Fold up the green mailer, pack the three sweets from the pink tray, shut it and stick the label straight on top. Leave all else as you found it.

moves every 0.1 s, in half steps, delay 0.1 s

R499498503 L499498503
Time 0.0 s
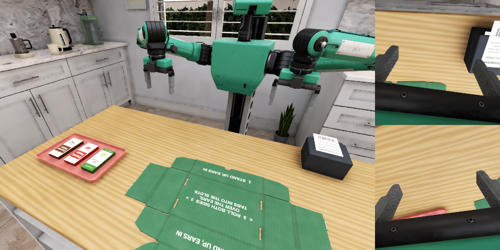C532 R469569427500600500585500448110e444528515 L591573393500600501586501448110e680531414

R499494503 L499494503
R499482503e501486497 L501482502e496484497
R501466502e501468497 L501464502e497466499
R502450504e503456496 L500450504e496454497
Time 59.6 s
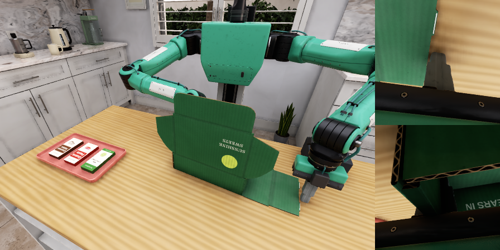C532 R492614373476586455588500453009e434562456 L587617330494599488589500454000e660533389

hold
L497506504
L493504508
L488502513
L487500513
L488498511
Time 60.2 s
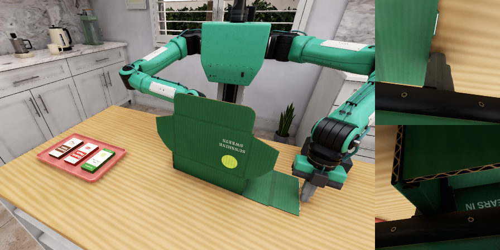C532 R492614373476586455588500453009e433562457 L586617331494599487589500454000e660533389

L490486507504502507500
Re503508501 L487472509510502515500e509494504
L481458512513502521500
L476452514513502525500
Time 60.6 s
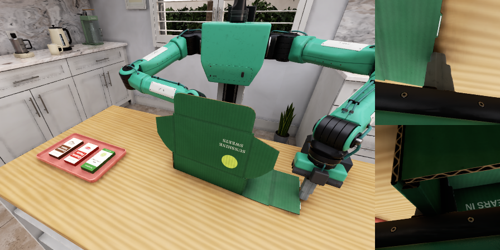C532 R492614373476586455588500453009e433562456 L586615331490599490589505454000e661533390

L467454519514500527500
L458458523514500529500
L451466527514502524500
L456476524510502520500
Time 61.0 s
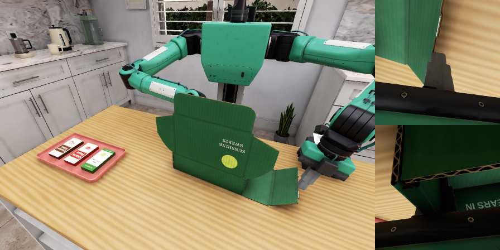C532 R492614373476586455588500453009e433562457 L580605334470595500586527456000e665533392

L499488494502500513500
R498516501 L542504463496498509500e518506509
L553534446493496504500
L539556449492498502500
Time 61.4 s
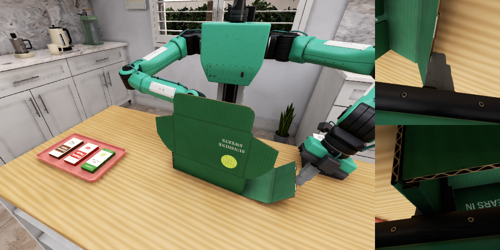C532 R491614373476586455588500453009e433562456 L581603332463593501584534457000e667534393

L518562464493498499500
L500550482
L479526502500500504500
L467506514507500514500
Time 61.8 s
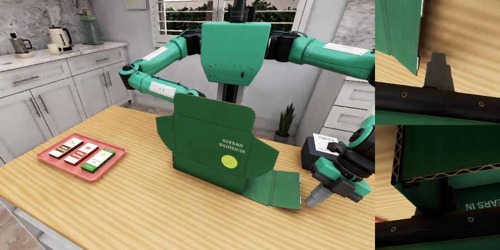C532 R492614373476586455588500453009e433562456 L585616324463593496584532457000e665540392

L465488520515500530500
L467476519521498546500e513536512
L465470520520494553500e520536517
L461466520514492549530
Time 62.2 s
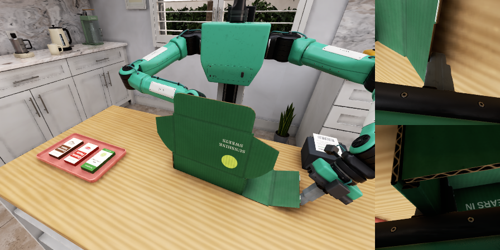C532 R492614373476586455588500453009e433562456 L579614327445583504576552461000e667545394

L458464523504488538500
L456464524496484527540
L445464532490484521540
L440470533488480515529
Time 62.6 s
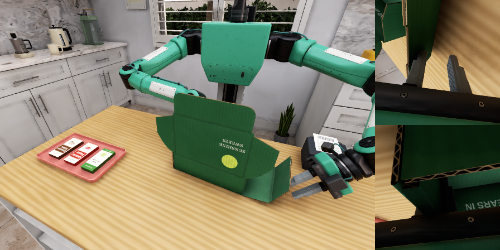C532 R492614373476586455588500453009e433562457 L570606332422563500560574470049e674550399

L417476544487480513500e502488499
L397482554488484513496e478484482
L399486553493492508500e464478473
L420492545496498497500e454466467
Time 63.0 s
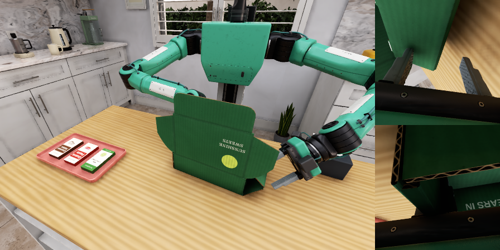C532 R492614373476586455588500453009e433562456 L552601341417554484556577471065e671546397

L453498526494500488500
L479506513489500479495
L494512505486500473500
L496518504483502466490
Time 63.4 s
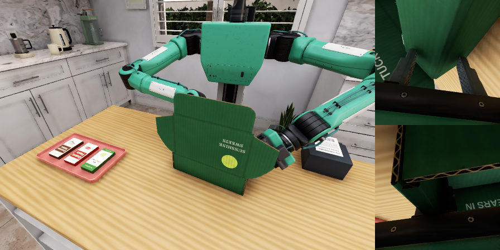C532 R492614373476586455588500453009e433562456 L544601345423561480564570467060e664534391

L496528504477502454500
L496534504471500443493
L496538502468500438500
L496538502470500441496e403474473
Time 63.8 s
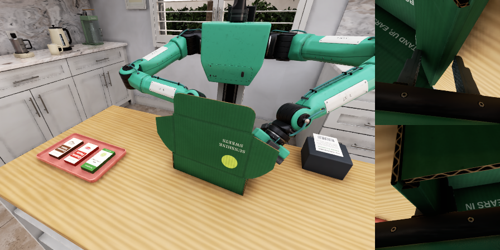C532 R492614373476586455588500453009e434562456 L544605345443577470580543458045e654524388

L498528501475500450500e413478479
L499520498481500463490e427486485
L514508493489500479467e470492495
L522502491496500493500e503498501
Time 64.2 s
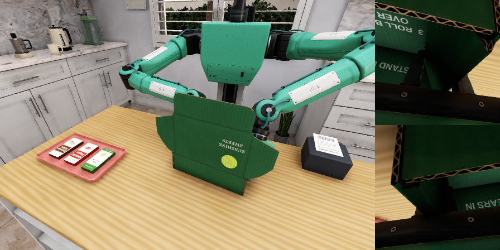C532 R492614373476586455588500453009e434562456 L544611345473585454589504454033e638519384

L517500494
hold
hold
hold
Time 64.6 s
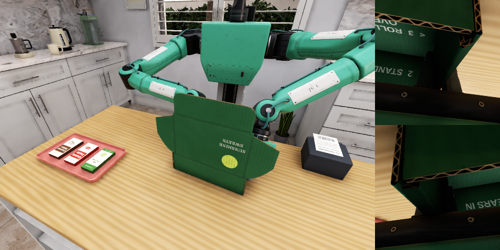C532 R492614373477586455588499453009e433562456 L546611344475585453589500454012e639518384

L503500496499500498495
hold
L502498499500500500504
hold
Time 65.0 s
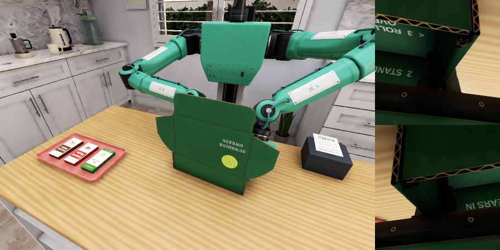C532 R492614373477586455588499453009e434562456 L546611344475585453589500454010e639518384

hold
hold
hold
L502498499499500498504
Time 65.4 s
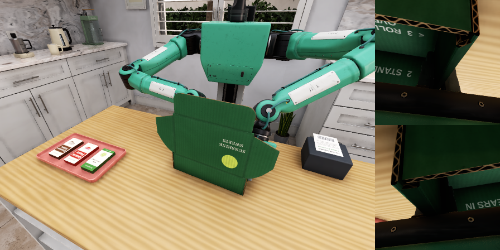C532 R492614373477586455588499453009e433562456 L546611344475585453589500454010e639518384

hold
hold
hold
hold
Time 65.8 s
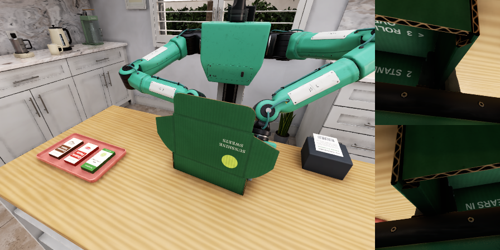C532 R492614373477586455588499453009e433562456 L546611344476585453589500454009e639518384

hold
L498508501
L496516502
L496526502
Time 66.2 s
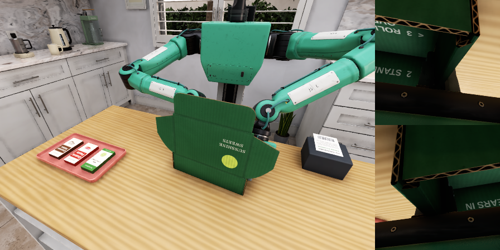C532 R492614373476586455588500453009e434562456 L546611344476585453589500454009e639519384

L496536502502500499500
L497540504
L497542504
hold
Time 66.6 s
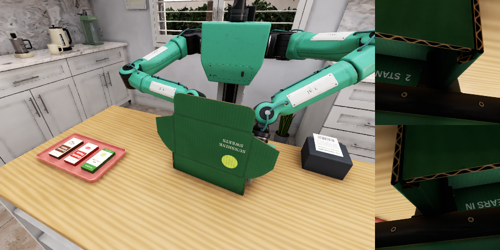C532 R492614373476586455588500453009e434562456 L546613344476585453589500454009e638520383

hold
L496532500496500502505
hold
hold
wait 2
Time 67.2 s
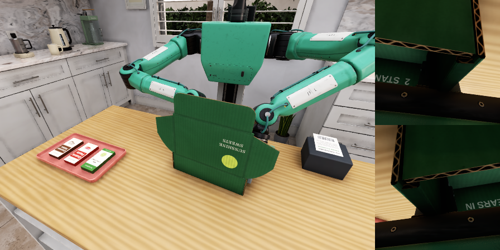C532 R492614373476586455588500453009e434562456 L547614344477586455589500454010e637521383

R498506501495500503519 L496512500495502503519e497506499
R499490503 L496490502
R507462519 L505458518495500503500
R517432538e492468497 L516428537
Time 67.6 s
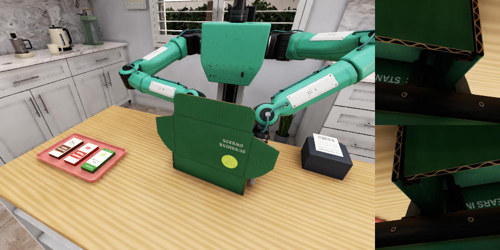C532 R492614373477586455588499453028e433562457 L546614344476586455588500453029e638519383

R526412552 L525408550
R519410555500500500540 L531412547498502501507e543450523
R476428559519500493540 L534434523504516500500
R426444562536500482529 L538454496509532500500
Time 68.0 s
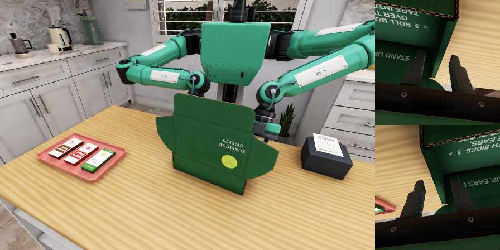C532 R496597382476585453588499453048e431555457 L551597353475585453588500453036e647510388

R400456555543500478500 L541464484512542501500e577510528
R391464542537500481500 L541462484512544501500e576526526
R386480515527498486500 L545462486513544503500e562524525
R380494489516496492500 L545462486511544504500
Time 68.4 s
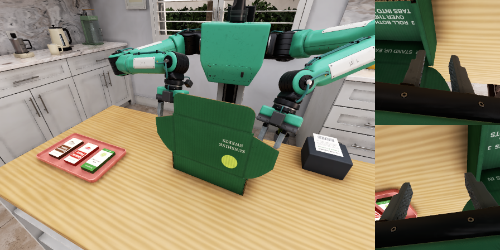C532 R478587392487596476588500453077e419548469 L559588351464588468573505431036e663510394

R375502474509496495500 L544462485510544502500
R374504468505496497500 L544464485510544502500
R375506465504496498500e490492516 L545462486510544502500
R376508464502496499500e495490507 L546460488512544501500
